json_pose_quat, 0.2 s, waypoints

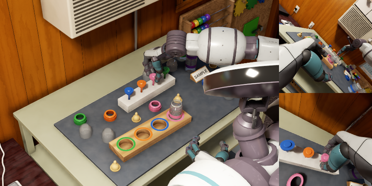R 823 -340 105, 0 1 -100, 98 -18 0, 36, tips 22 28 153, 30 83 155, 6 86 154. L 385 -198 134, 60 -77 -22, -79 -62 0, 68, tips 21 -14 153, 30 -102 155, 6 -102 154. Base. Camera -217 691 1269, 56 -51 -66, -67 -74 1
{"right": {"position": [0.823, -0.340, 0.105], "rotation": [0.003, -0.768, -0.641, -0.004], "gripper": 0.036, "thumb": [0.022, 0.028, 0.153], "index": [0.030, 0.083, 0.155], "middle": [0.006, 0.086, 0.154]}, "left": {"position": [0.385, -0.198, 0.134], "rotation": [0.272, 0.703, -0.343, 0.560], "gripper": 0.068, "thumb": [0.021, -0.014, 0.153], "index": [0.030, -0.102, 0.155], "middle": [0.006, -0.102, 0.154]}, "base": [0.000, 0.000, 0.000]}

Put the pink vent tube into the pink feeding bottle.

{"right": {"position": [0.823, -0.340, 0.106], "gripper": 0.029, "thumb": [0.021, 0.030, 0.153], "index": [0.030, 0.079, 0.155], "middle": [0.006, 0.082, 0.155]}, "left": {"thumb": [0.022, -0.014, 0.153], "middle": [0.006, -0.103, 0.154]}}
